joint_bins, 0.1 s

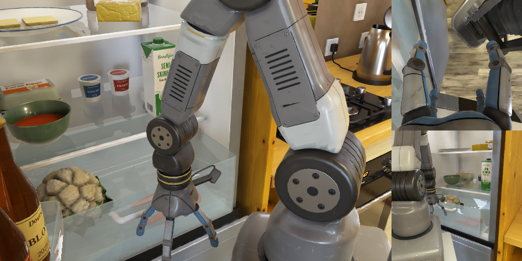R joints 16 18 143 0 19 -106, 246 -65 971, -1 0 -100, 0 100 0, 126, tips 0 -73 123, 72 0 123, 0 72 123, -72 0 123. Torso joints 324. Camera 103 452 1477, 18 -87 -46, -98 -20 1

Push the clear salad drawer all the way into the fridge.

128 129 128 128 128 128 255 128 128 128 128 128 128 128 128 128 128 128 128 128
